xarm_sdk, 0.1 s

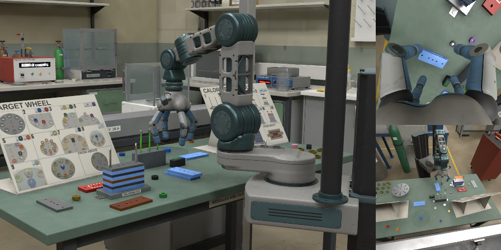R 466 -132 1002, 0 1 -100, 71 -71 0, 101, tips 0 -60 157, 60 0 158, 0 60 157, -60 0 157. Base. Camera -112 1550 1342, 30 -94 -16, -95 -30 1
arm.set_servo_cartesian([465.9, -132.0, 1002.2, -179.8, -0.4, 45.1])
arm.set_gripper_position(533)
arm.move_thumb(0.0, -60.0, 157.2)
arm.move_index(59.5, 0.0, 157.6)
arm.move_middle(0.0, 59.6, 157.4)
arm.move_ring(-59.7, 0.0, 157.1)
base.move(0.0, 0.0, 0.0)

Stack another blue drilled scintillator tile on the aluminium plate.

arm.set_servo_cartesian([452.5, -162.2, 964.5, -180.1, 0.3, 29.6])
arm.set_gripper_position(531)
arm.move_thumb(0.0, -59.9, 157.2)
arm.move_index(60.1, 0.0, 157.5)
arm.move_middle(0.0, 59.3, 157.4)
arm.move_ring(-59.8, 0.0, 157.1)
base.move(0.2, 0.0, 0.0)
